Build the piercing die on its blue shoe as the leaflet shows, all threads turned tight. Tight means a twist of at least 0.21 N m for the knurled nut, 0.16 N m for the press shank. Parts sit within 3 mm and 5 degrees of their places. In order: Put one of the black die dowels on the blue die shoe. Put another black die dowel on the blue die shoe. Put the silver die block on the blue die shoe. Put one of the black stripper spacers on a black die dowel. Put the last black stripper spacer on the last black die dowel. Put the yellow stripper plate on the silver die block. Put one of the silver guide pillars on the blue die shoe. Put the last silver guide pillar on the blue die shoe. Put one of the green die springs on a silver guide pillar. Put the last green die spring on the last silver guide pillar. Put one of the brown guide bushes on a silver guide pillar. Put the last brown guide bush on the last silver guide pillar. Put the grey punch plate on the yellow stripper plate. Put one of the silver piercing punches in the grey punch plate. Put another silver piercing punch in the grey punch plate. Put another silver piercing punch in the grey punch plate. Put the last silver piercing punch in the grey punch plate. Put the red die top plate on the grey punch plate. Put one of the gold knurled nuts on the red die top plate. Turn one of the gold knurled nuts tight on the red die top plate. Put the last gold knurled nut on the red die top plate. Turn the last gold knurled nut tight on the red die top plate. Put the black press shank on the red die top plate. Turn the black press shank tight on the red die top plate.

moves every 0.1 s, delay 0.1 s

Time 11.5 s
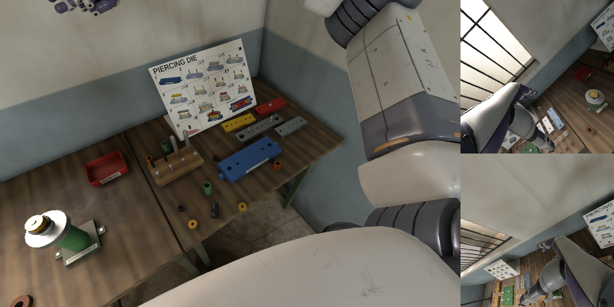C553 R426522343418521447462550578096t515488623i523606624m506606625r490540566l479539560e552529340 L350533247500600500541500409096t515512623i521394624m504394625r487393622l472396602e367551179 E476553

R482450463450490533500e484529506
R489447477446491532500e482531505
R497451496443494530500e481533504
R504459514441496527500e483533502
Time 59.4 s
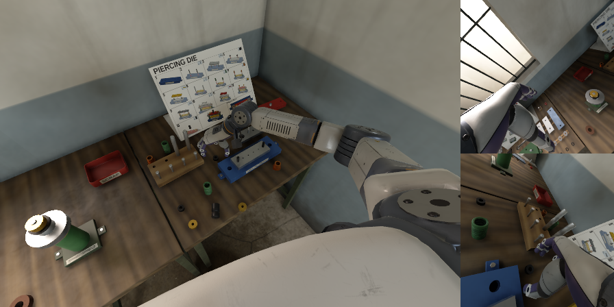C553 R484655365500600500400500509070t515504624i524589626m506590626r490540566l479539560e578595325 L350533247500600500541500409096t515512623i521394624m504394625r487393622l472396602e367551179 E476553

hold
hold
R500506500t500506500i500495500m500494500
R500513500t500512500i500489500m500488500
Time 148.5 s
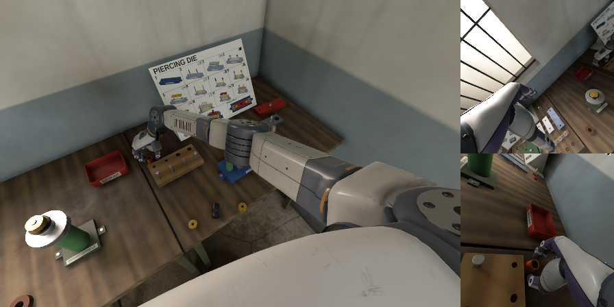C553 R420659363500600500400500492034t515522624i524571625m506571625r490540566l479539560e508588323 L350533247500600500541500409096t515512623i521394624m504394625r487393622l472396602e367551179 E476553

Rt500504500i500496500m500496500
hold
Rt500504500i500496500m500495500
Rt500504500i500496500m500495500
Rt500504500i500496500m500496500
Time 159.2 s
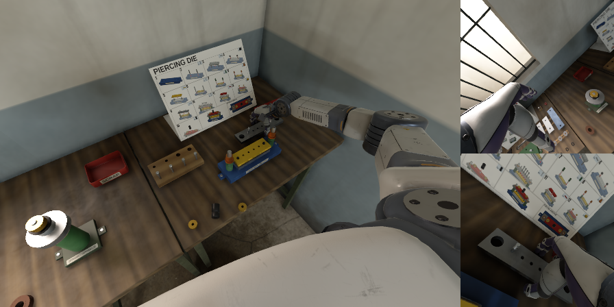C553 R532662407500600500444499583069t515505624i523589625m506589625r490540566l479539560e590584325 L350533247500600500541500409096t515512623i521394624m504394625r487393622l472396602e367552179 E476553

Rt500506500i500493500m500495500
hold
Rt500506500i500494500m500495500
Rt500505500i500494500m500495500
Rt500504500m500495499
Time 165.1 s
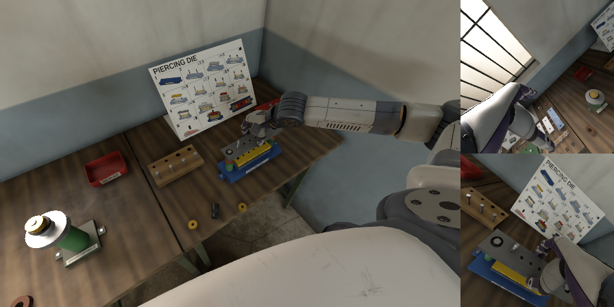C553 R519633364498600499442500581045t515517625i524577626m506577625r490542556l478542551e610569314 L350533247500600500541500409096t515512623i521394624m504394625r487393622l472396602e367552179 E476553

R500501499
R499502499
R499502499
R500502498
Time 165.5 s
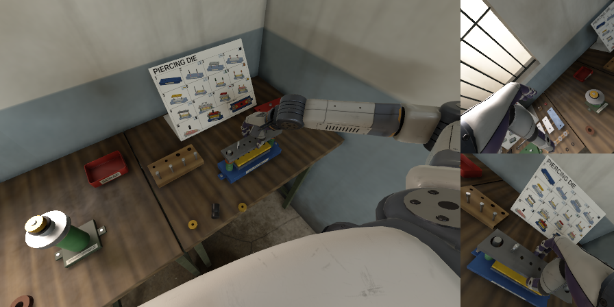C553 R518635365498600500442499581045t515517625i523577626m506577625r490543556l478542551e609569314 L350533247500600500541500409096t515512623i521394624m504394625r487393622l472396602e367552179 E476553

R500501499
R500501499
R500501499
R500501498
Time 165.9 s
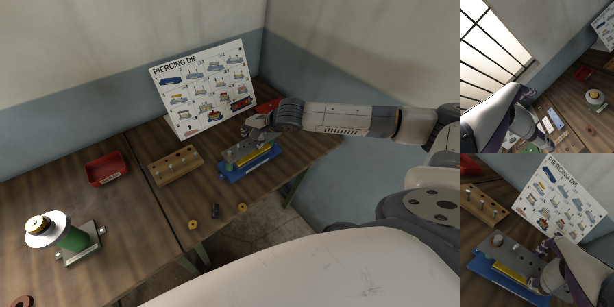C553 R518637364498600500442499581045t515517625i523577626m506577625r490543556l478542551e609570314 L350533247500600500541500409096t515512623i521394624m504394625r487393622l472396602e367552179 E476553

R500501499
R499501499
R500500499
R499499498
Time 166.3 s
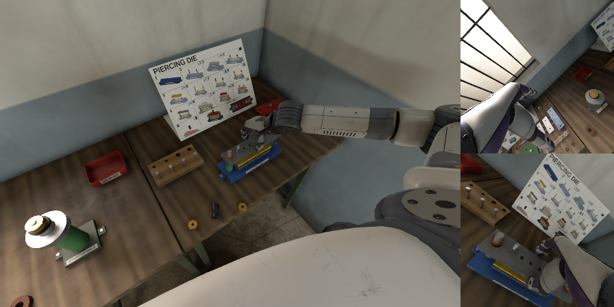C553 R519639364498600500442499581045t515517625i523577626m506577625r490543556l478542551e609571314 L350533247500600500541500409096t515512623i521394624m504394625r487393622l472396602e367552179 E476553

hold
hold
R500497499
hold
R500496499
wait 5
R500499499t501522495i499488498m500489497
Rt499500500i500499500m500499500
Rt500498500i500502500m500502500
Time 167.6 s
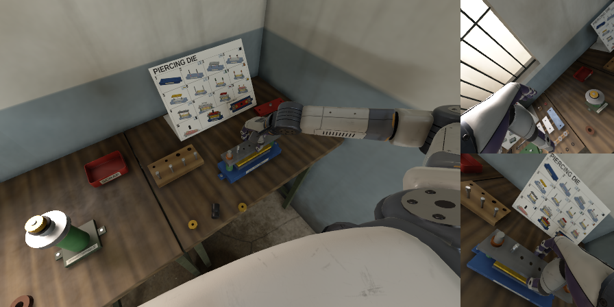C553 R518640364498600500442499581046t515517625i523577626m506577625r490543556l478542551e609571314 L350533247500600500541500409096t515512623i521394624m504394625r487393622l472396602e367552179 E476553

Rt500497500i500504500m500504500
Rt501489499i500510500m500510500r500499502l500500501
Rt501486499i500514500m500514500r500500504l500499504
Rt500491500i500507500m500507500r500499504l500499503
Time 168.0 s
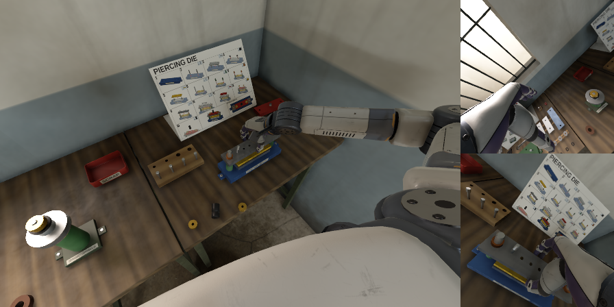C553 R518639365498600500442499581057t515511624i524583626m506583626r490543557l478542552e609571315 L350533247500600500541500409096t515512623i521394624m504394625r487393622l472396602e367552179 E476553

Rt500498500r501497504l501498505
Rt500502501i500498500m500498500r500497504
Rt500502500l500500502
Rr500500502l500500502
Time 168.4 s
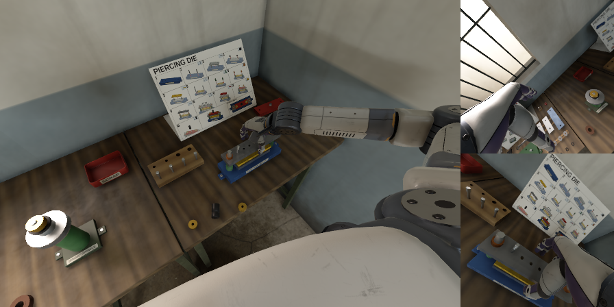C553 R518640365498600500442499581072t515503624i524590626m506590626r490540562l478539557e609571315 L350533247500600500541500409096t515512623i521394624m504394625r487393622l472396602e367552179 E476553

Rt500501500r500500502
R499491500
R498476500r500500502l501500501
R488463499r500501501
R472461498
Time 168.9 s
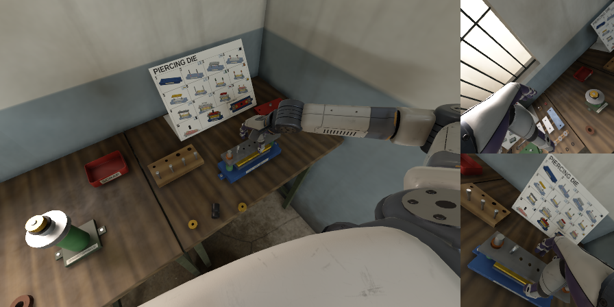C553 R518636364498600500442499581070t515504625i524590626m506590626r490539565l478539559e609570315 L350533247500600500541500409096t515512623i521394624m504394625r487393622l472396602e367552179 E476553

R454470496
R443484497500500499500
R438495496500501499500e448521532
R437499496e443519530
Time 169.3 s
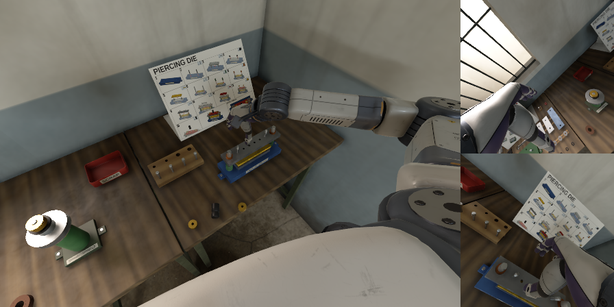C553 R503624363498600500442499581070t515504625i524590626m506590626r490540566l479539560e599573323 L350533247500600500541500409096t515512623i521394624m504394625r487393622l472396602e367552179 E476553

R437501495e441517526
R437505495e439517521
R444518496500500499500
R455533498
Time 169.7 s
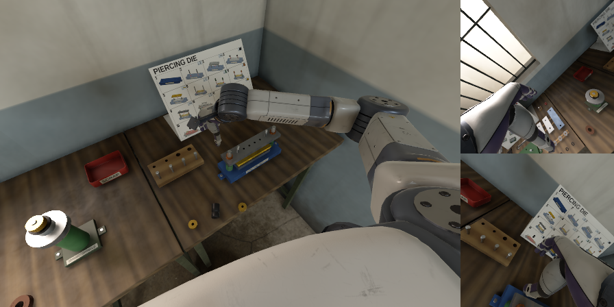C553 R479625362499600500443500582070t515504625i524590626m506590626r490540566l479539560e577580333 L350533247500600500541500409096t515512623i521394624m504394625r487393622l472396602e367552179 E476553

R471544498
R486542499
R496532499
hold
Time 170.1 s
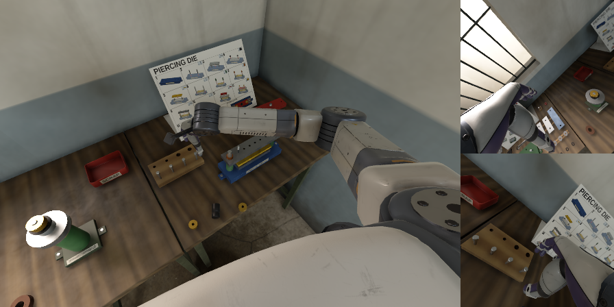C553 R466639361500600500443501582070t515504625i524590626m506590626r490540566l479539560e564589333 L350534247500600500541500409096t515512623i521394624m504394625r487393622l472396602e368552179 E476553

R500505500
hold
R500500500
hold
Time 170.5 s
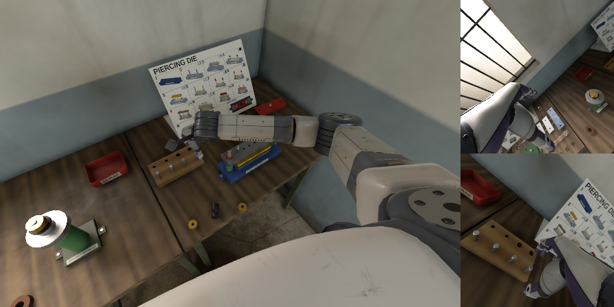C553 R466643361500600500443500582070t515504625i524590626m506590626r490540566l479539560e563591332 L350533247500600500541500409096t515512623i521394624m504394625r487393622l472396602e367552179 E476553

hold
R501500501
hold
hold
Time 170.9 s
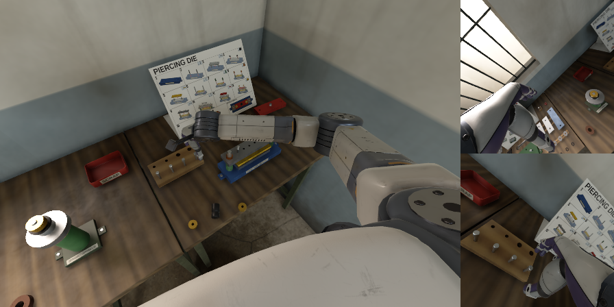C553 R466643361500600500443500582070t515504625i524590626m506590626r490540566l479539560e563591332 L350533247500600500541500409096t515512623i521394624m504394625r487393622l472396602e367552179 E476553

hold
R500507500t500511500i500490500m500488500
R501514500
R501518500t500510500i500490500m500488500
R500515500t500510500i500488500m500487500e499504498
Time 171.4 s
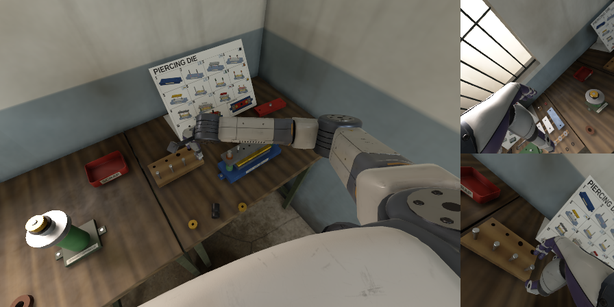C553 R466647361500600500443500582051t515514625i524581626m506579626r490540566l479539560e563592331 L350533247500600500541500409096t515512623i521394624m504394625r487393622l472396602e367552179 E476553

R500510500t500509500i500488500m500494500e499501500
Rt500509500i500493500m500494500
Rt500503500i500496500
R500500500i500498499m500498499
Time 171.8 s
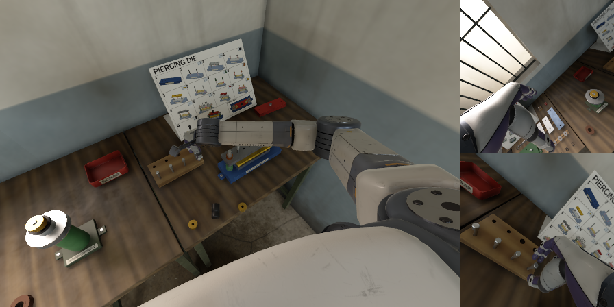C553 R466650361500600500443500582030t515524625i524569626m506569626r490540566l479539560e563593331 L350533247500600500541500409096t515512623i521394624m504394625r487393622l472396602e367552179 E476553

Rt500505499i500496499m500496499r500500499l500500499
Rt500502500i500500499m500499500r500500501l500499500
Ri500501500r500500501
R499501500
Rm500501500
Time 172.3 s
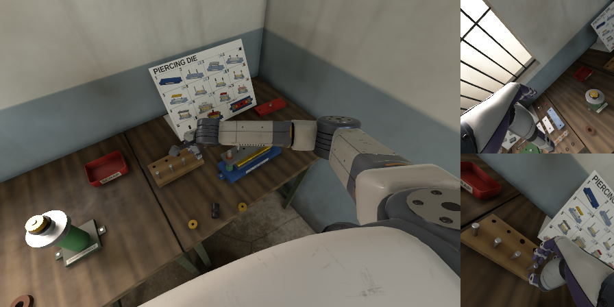C553 R466650361500600500443500582025t515526625i524567625m506566625r490540566l479539560e563593331 L350533247500600500541500409096t515512623i521394624m504394625r487393622l472396602e367552179 E476553

Rl500501500
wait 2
Rt500506500i500496501m500495500
hold
Rt500506500i500495500m500495500
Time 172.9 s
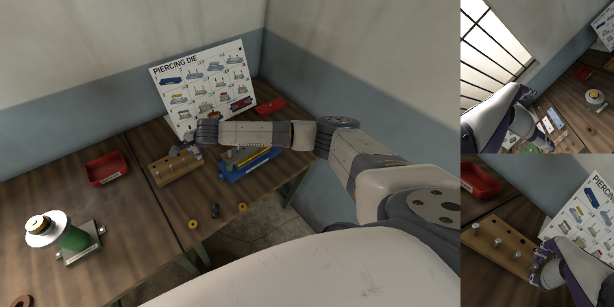C553 R466650361500600500443500582024t515527625i524566625m506566626r490540567l478539560e563593331 L350533247500600500541500409096t515512623i521394624m504394625r487393622l472396602e367552179 E476553

Rt500505500i500493500m500494500
Rt500505500i500493500m500495500
Rt500505500i500493500m500494500
Rt500506500i500493500m500494500
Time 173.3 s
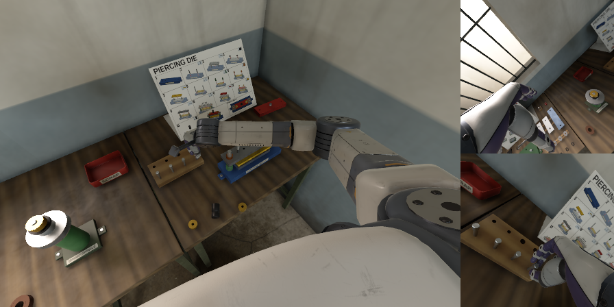C553 R466650361500600500443500582009t515535625i524559626m506559626r490540567l478539560e563593331 L350533247500600500541500409096t515512623i521394624m504394625r487393622l472396602e367552179 E476553

Rt500502499i500496499m500499499
Rt500506497i499496498m500498498r500500498l501500499
Rt501509497m500497498r500500497l501500497
R500493500t501508498i499498499r500500497
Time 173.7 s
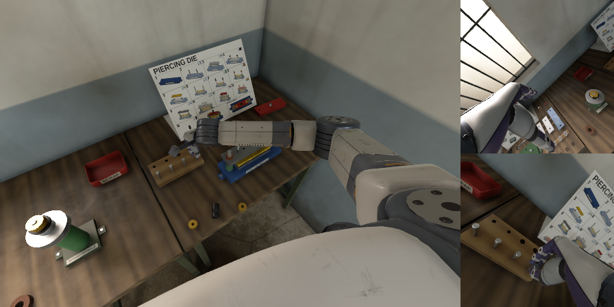C553 R466650361500600500443500582005t515536625i524554626m506557625r490540566l479539560e563593331 L350533247500600500541500409096t515512623i521394624m504394625r487393622l472396602e367552179 E476553

R500480500t501505499m500497499r500500497l500500497
R500468500r500500497
R500462500l500501498
R500469500t501505498r500501498
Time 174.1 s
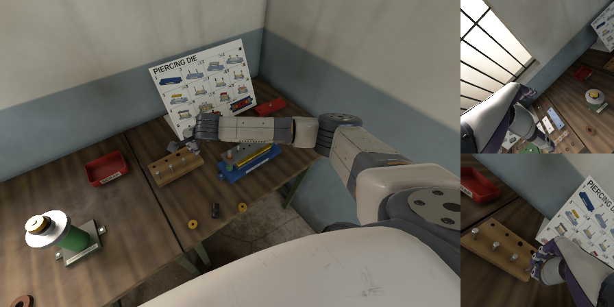C553 R466644361500600500443500582004t515537625i524555626m507557626r490540562l479539556e564591332 L350533247500600500541500409096t515512623i521394624m504394625r487393622l472396602e367552179 E476553

R500482500
Rt501506498r500501498l500500499
hold
hold
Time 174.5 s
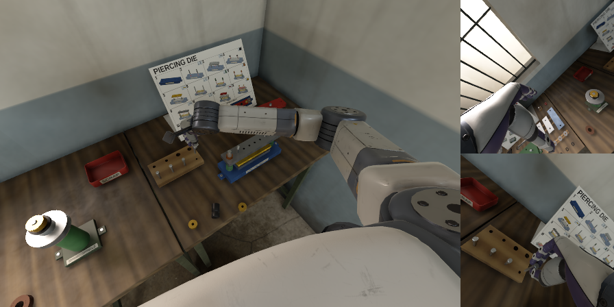C553 R466636361500600500443500582004t515537624i524555626m507557626r490541560l479540554e564588333 L350533247500600500541500409096t515512623i521394624m504394625r487393622l472396602e367552179 E476553

B501496500
B503484501
B505468503
B507458504
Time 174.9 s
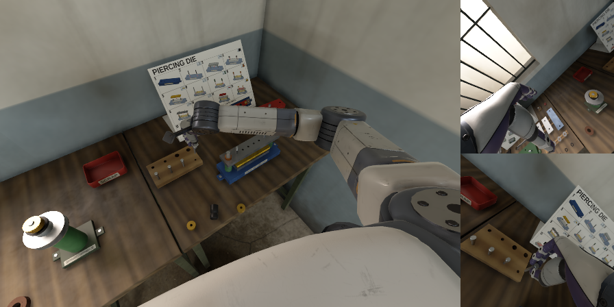C553 R467635361500600500443500582004t515537624i524555626m507557626r490541559l478540554e564588334 L351534248501600500541500409096t515512623i521394624m504394625r487393622l472396602e368552180 E476553

B508459504
B506470502
hold
hold
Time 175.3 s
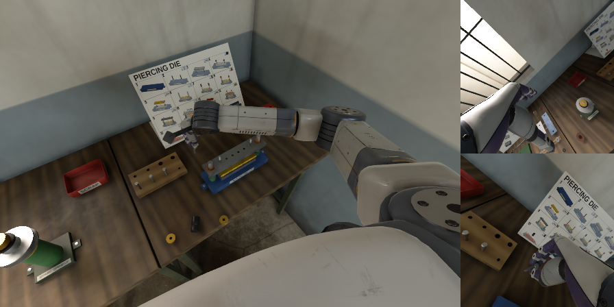C554 R465636360499600499443500582004t515537624i524555626m507557626r490541559l478540554e560588331 L350532247499600499541500409096t515512623i521394624m504394625r487393622l472396602e364551177 E476553

hold
hold
hold
hold
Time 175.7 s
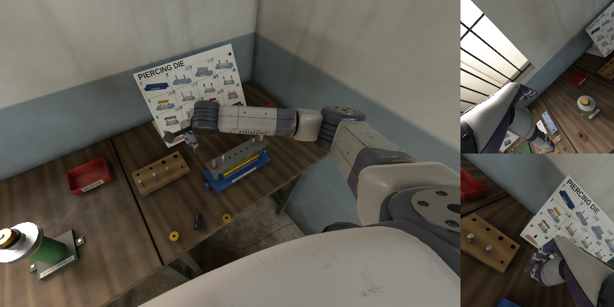C553 R466635361500600500443500582004t515537624i524555626m507557626r490541559l478540554e565588335 L350534248500600500541500409096t515512623i521394624m504394625r487393622l472396602e369552180 E476553

hold
hold
R497499498
hold
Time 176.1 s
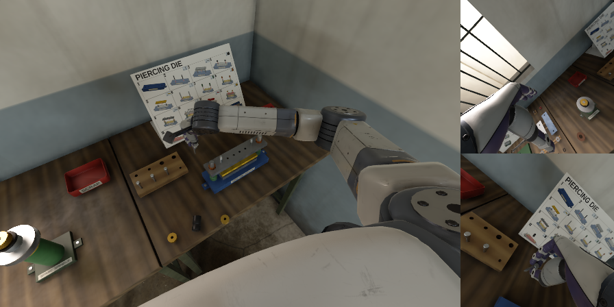C553 R466636361500600500443500582004t515537624i524555626m507557626r490541559l478540554e564588334 L350533247500600500541500409096t515512623i521394624m504394625r487393622l472396602e367552179 E476553

hold
R507490501
R514479500500499500500
R529476499500497500500
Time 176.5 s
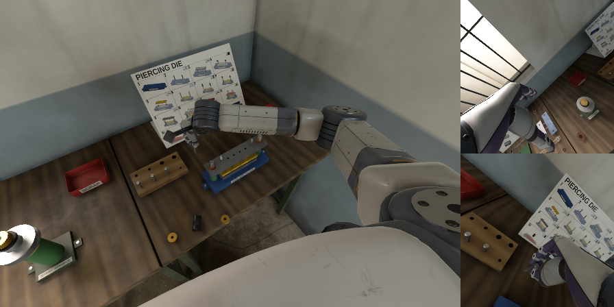C553 R467634361500600500443500582004t515537624i524555626m507557626r490541559l478540554e564587333 L350533247500600500541500409096t515512623i521394624m504394625r487393622l472396602e367552179 E476553

R543481498500495500500
R554486498500494500500m499496498
R556486498500494500500
R556487498499495500500t501507498i499496498r499501499l500501499e556475480
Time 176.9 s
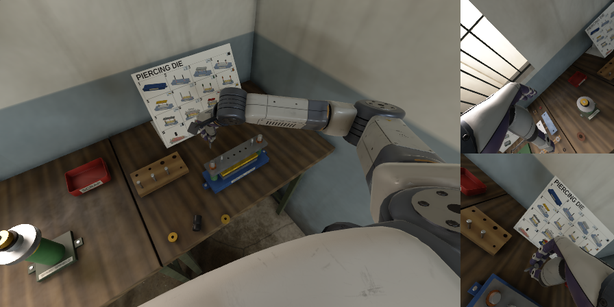C553 R484626360500600500437499578004t515537624i524555626m506556625r490541559l478540554e579582331 L350533247500600500541500409096t515512623i521394624m504394625r487393622l472396602e367552179 E476553

R554487498499495500500e553472477
R553487498500495500500r500501499
R550489498500495500500
R537500499499496500500t501504499i499497499m500498499
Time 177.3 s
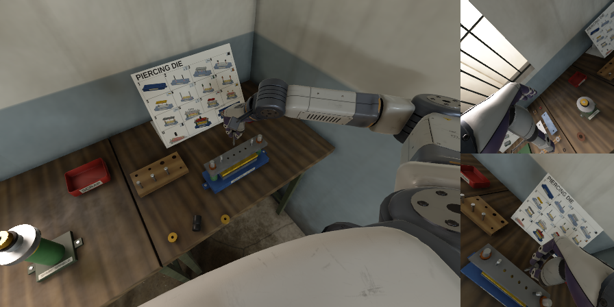C553 R505621360500600501432499574003t515537624i524555625m506556625r490542558l478541553e600572323 L350533247500600500541500409096t515512623i521394624m504394625r487393622l472396602e367552179 E476553

R523510500
R510511501r500499501l501499501
R503506500t500505499
hold
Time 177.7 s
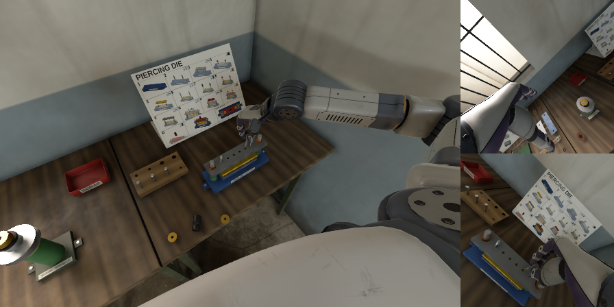C553 R513624360499600500430500572004t515537624i524555625m506556625r490542559l479541553e609568316 L350533247500600500541500409096t515512623i521394624m504394625r487393622l472396602e367552179 E476553

hold
hold
R499500500500499499500
R497501501500499497500
